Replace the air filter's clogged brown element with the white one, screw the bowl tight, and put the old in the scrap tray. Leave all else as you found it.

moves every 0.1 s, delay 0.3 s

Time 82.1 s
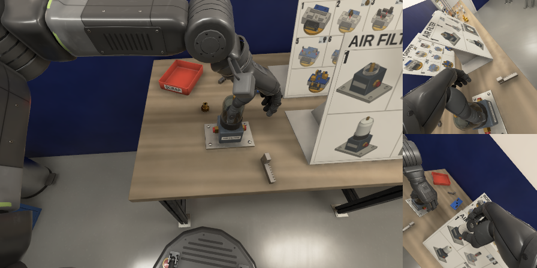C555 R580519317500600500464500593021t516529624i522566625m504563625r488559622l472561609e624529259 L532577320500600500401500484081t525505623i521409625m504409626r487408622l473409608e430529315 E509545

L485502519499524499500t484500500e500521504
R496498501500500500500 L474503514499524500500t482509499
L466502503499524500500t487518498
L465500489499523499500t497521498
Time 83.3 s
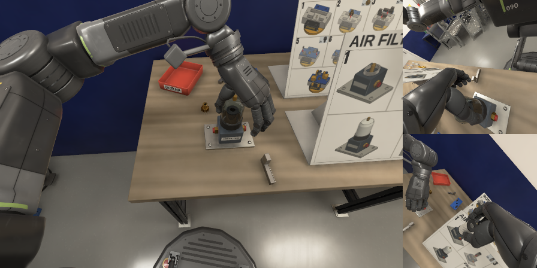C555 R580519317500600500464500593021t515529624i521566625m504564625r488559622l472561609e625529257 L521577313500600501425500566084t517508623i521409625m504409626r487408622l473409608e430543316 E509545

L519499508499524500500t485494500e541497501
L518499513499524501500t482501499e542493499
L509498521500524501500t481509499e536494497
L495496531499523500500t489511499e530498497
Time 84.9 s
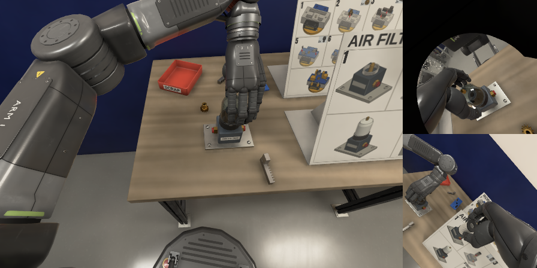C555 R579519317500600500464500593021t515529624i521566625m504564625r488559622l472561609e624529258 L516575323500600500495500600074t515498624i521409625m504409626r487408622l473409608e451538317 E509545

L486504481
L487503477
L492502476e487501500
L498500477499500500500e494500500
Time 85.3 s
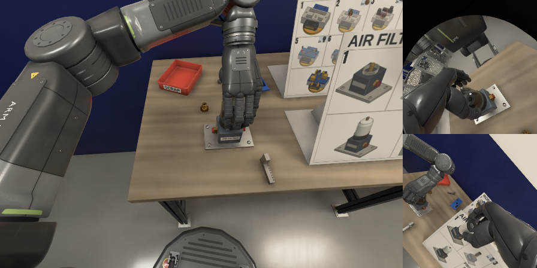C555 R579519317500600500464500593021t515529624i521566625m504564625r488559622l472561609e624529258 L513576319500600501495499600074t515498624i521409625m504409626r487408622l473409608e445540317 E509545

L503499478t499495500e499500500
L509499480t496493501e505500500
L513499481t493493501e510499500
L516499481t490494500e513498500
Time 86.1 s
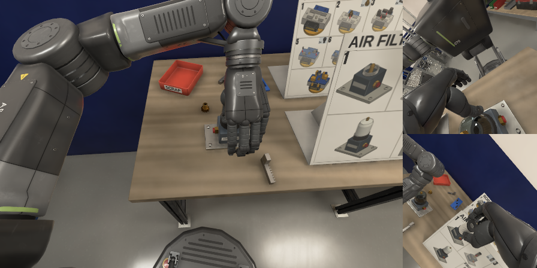C555 R580519317500600500464500593021t515529624i521566625m504564625r488559622l472561609e624529258 L517577304500600500494500600068t517492625i521409625m504409626r487408622l473409608e445539318 E509545

L508496544t502505500e524496496
L480496542t505503500e497497500
L463496532e480500503
L467498518t503501500e478501503
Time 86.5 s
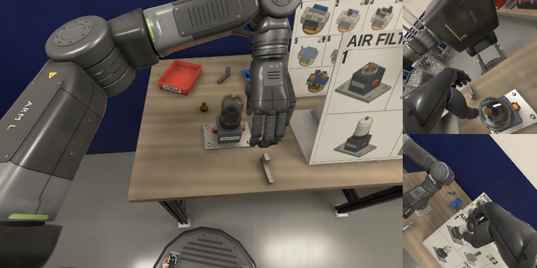C555 R579519317500600500464500593021t515529624i521566625m504564625r488559622l472561609e623529258 L526575312499600500495500600071t509495624i521409625m504409626r487408622l473409608e456539316 E509545

L483498507
hold
hold
hold
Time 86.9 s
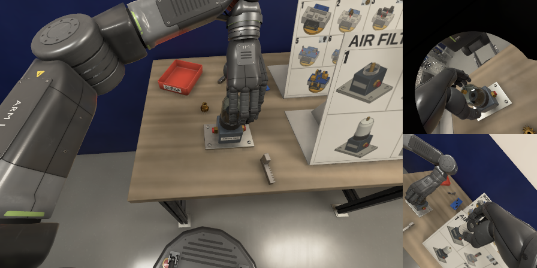C555 R579519317500600500464500593021t515529624i521566625m504564625r488559622l472561609e624528258 L516574323500600500495500600074t515498624i521409625m504409626r487408622l473409608e451538317 E509545

L498500500
hold
Lt500494500i500506500m500505500r500504500l500506501
L499499499500498499500t500488500i500511500m500511500r500510500l500512501
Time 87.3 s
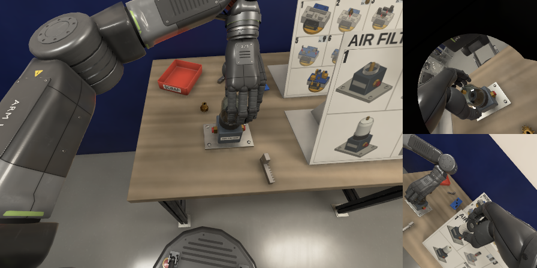C555 R579519317500600500464500593021t515529624i521566625m504564625r488559622l472561609e624529258 L516574323500600500495500600074t515498624i521409625m504409626r487408622l473409608e451538317 E509545

L500499499500496499500t500488500i500512500m500512500r500511500l500511500
L499498499500493500500t500488500i500512500m500512500r500511500
L499498499500487500500t500490500i500512500m500513500r500512500l499506499
L498499499500478500500t500490500i500502500m500500499r500512500l499504500
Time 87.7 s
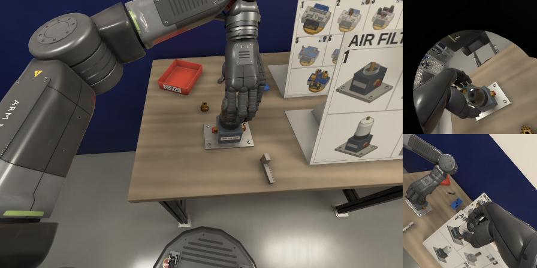C555 R579519317500600500464500593021t515529624i521566625m504564625r488559622l472561609e624529258 L516574323500600500492500600055t515488624i521418625m504418626r487416622l473420610e450538317 E509545

L499499499500465499500t501494499i500504499m500503498r500505499e465499499
L499500499500450500500t502477495i499512497m500507497
L499499498500440500500t504463488i499522495m500514497e444491492
L499499498500436500500t504460486i499524494m500515496r500505499
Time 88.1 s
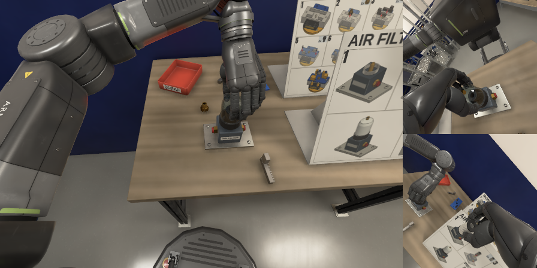C555 R579519317500600500464500593021t515529624i521566625m504564625r488559622l472561609e624529258 L516574323500600500472500596047t514484625i521423626m504421626r487429622l472425609e446538317 E509545

L500498498501439499500t504459486i499526494m501518496l500502500e452478484
L501499499501443499500t504460485i499527493l500503500
Re499500501 L501499499500448499500e477459480
L500499500500452499500r501504499
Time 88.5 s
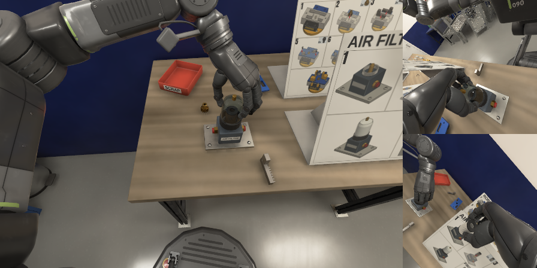C555 R579519317500600500464500593021t515529624i521566625m504564625r488559622l472561609e624529258 L517575323499600500412499548044t515481624i521423625m504421625r487429621l472425609e427536315 E509545

L500499500500455499500
L500499500500456500500e510454481
L499499500501456500500
L499499500501456500500
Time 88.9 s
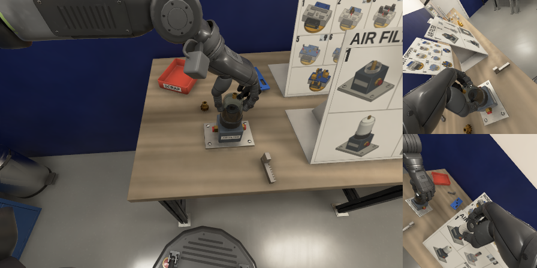C556 R579518316500600499464500593021t515529624i521566625m504564625r488559622l472561609e624528257 L517573322500600500402500481044t516481624i522423625m504422626r487430621l472428609e417520307 E509545

L499499500500454500500
L500499501500449500500e544468486
L500499501500442500500
L499499501501439500500e558484493
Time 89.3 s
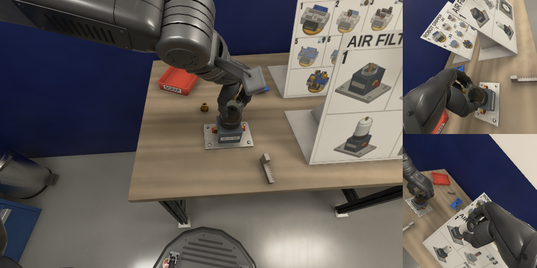C555 R579519317500600500464500593021t515529624i521566625m504564625r488559622l472561609e624529258 L518574323500600499434500425044t516481624i522423625m504422626r488430621l472428609e425502300 E509545

Rt501526490m500493497 L499499501500437500500e556499502
L498498501500436500500
L498497501500436500500e553510502
L499497501501436500500e543529515
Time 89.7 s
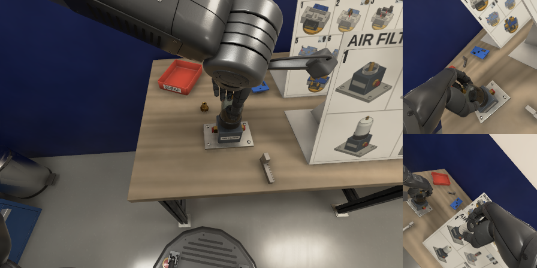C555 R579519317500600500464500593021t515529624i521566625m504564625r488559622l472561609e624528258 L518574323500600500498500400044t517482624i522424625m504422626r488431621l472428609e441494296 E509545

L499497500500437500500e532550529
L498498500499445500500t501458484e522554530
L497498500499457501500
L497498499500474500500
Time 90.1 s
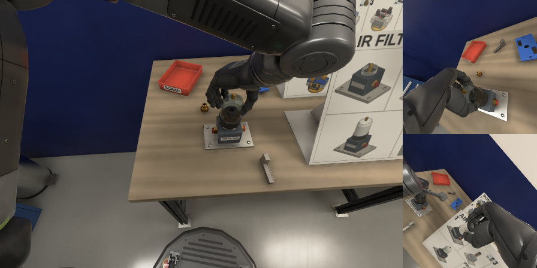C555 R579519317500600500464500593021t514529624i521566625m504564625r488559622l472561609e624528258 L518573324501600500581499442044t517482624i522424625m504422626r488431621l472428609e463505302 E509545

hold
L499499499
hold
hold
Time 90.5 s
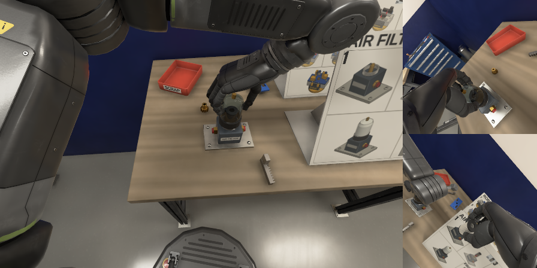C555 R579519317500600500464500593021t514529624i521566625m504564625r488559622l472561609e624528257 L517573324500600500598500479044t516482624i522424625m504422626r488431621l472428609e467513306 E509545

hold
L499488499500500500500e503489493
L498476498e503479487
L494461498e500469481
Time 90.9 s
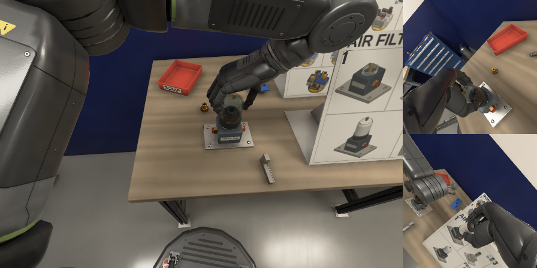C555 R579519317500600500464500593021t514529624i521566625m504564625r488559622l472561609e624528257 L517573324501600500598499479044t516482624i522424625m504422626r488431621l472428609e467514306 E509545

L488458498e493468480
Rt504526490i499479492m501492497 L472478499e479473487
L457505499e468476490
L447525499e464479491
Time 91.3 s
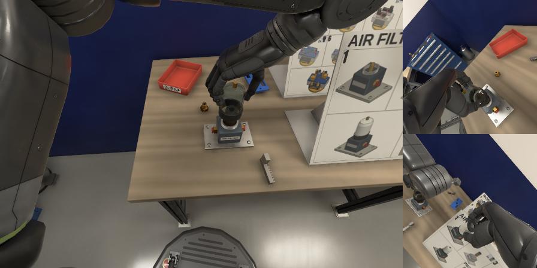C555 R579519317500600500464500593021t514529624i521566625m504564625r488559622l472561609e624528257 L515561324500600500598500479044t516482624i522424625m504422626r488431621l472428609e466503300 E509545

L447530499e464487494
L448531498e463498502
L451532498e463505506
L457533498e469508507
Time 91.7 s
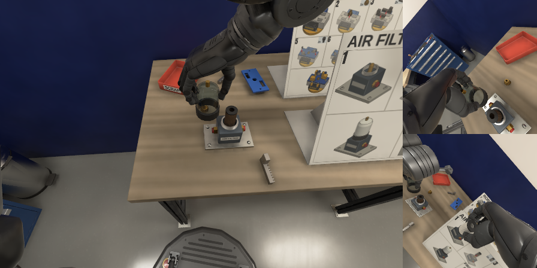C555 R579519317500600500464500593021t515529624i520566625m504564625r488559622l472561609e624528258 L500566324501600500598499479044t516482624i522424625m504422626r488431621l472428609e456496297 E509545

L466534498
L479532499
L491528499e499517513
L498524499e502517513
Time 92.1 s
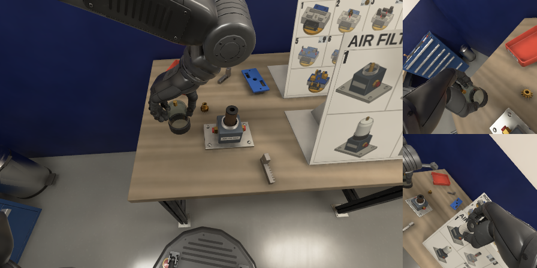C555 R579519317500600500464500593021t515529624i520566625m504564625r488559622l472561609e624528257 L483579323501600500598499479044t516482624i522424625m504422626r488431621l472428609e441496298 E509545

L499519499
L499511500
hold
hold
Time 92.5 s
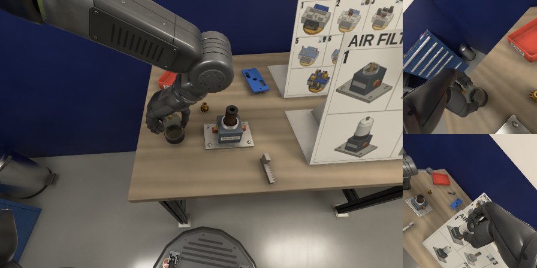C555 R580519317500600500464500593021t515529624i520566625m504564625r488559622l472561609e624528257 L479591323501600500598499479044t516482624i522424625m504422626r488431621l472428609e439503303 E509545

hold
hold
Lt500478495i499513498m500509498r500502500
L499500499t501500500i500501500m500501500r500501500
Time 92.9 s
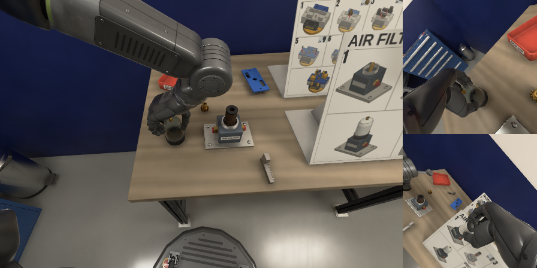C555 R579519317500600500464500593021t515529624i520566625m504564625r488559622l472561609e624528258 L479592324501600500598500479044t515482624i522424625m504422626r488431621l472428609e439504304 E509545

Lt500501500i500499500m500499500r500499500l500499500
Lt500501500i500498500m500498500r500498500l500498500
L500499499t500501500i500498500m500498500r500497500l500497500
L500497499t500502500i500498500m500497500r500497500l500496500
L499487499t500509500i500492500m500493500r500488500l500488500
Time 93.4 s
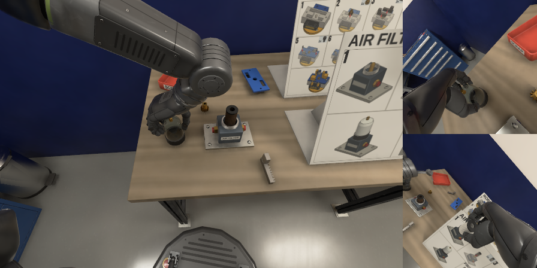C555 R579519317500600500464500593021t515529624i520566625m504564625r488559622l472561609e624528258 L479592323500600500598500479048t516485624i522422625m504421626r487430621l472428609e439504303 E509545

L500476499t500509500i499490500m500491500r500486500l501488500
L505463500t500506500i499493500m500495500
L514457500i499499500m500500499
L531462500i500502500l500498500
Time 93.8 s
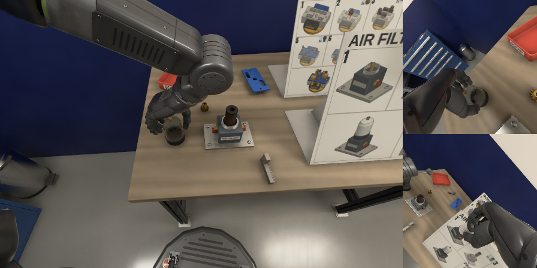C555 R579519317500600500464500593021t515529624i520566625m504564625r488559622l472561609e624528257 L479588323501600500598500480062t515491624i522415626m504414626r487419621l472416610e438502302 E509545

L546472499e540493495
L556481500t500499500e551499497
L558485500e552505499
L556492500e548519507
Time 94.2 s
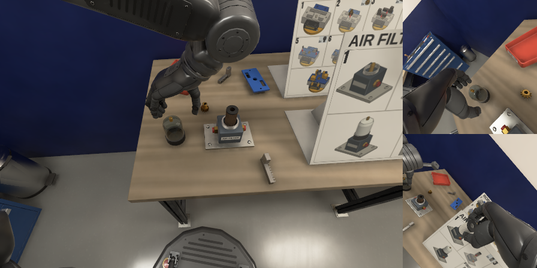C555 R580519317500600500464500593021t515529624i520566625m504564625r488559622l472561609e624528258 L490573324500600500598500479064t515493624i521414626m504414625r487414621l472412609e446497299 E509545

L551501500e541532514
L535516500e528541520
L517525500e513539520
L504526500e504534518
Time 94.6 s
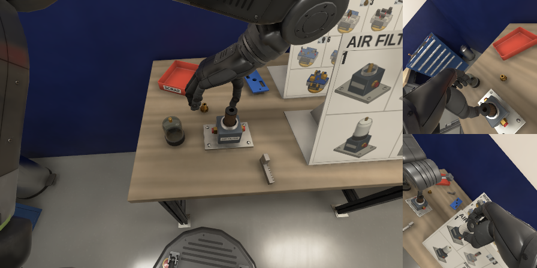C555 R579519317500600500464500593021t515529624i520566625m504564625r488559622l472561609e624528258 L510570324500600500598500479064t515493624i521414626m504414625r487414621l472412609e460500299 E509545

L500521499e499527514
L499513498e498520510
L499507498e499513506
Le499507503
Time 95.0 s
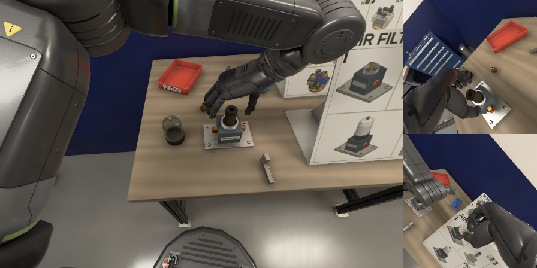C555 R579519317500600499464500593021t515529624i520566625m504564625r488559622l472561609e624528257 L517580324500600500598500479064t515493624i521414626m504414625r487414621l472412609e467517307 E509545

hold
hold
hold
hold
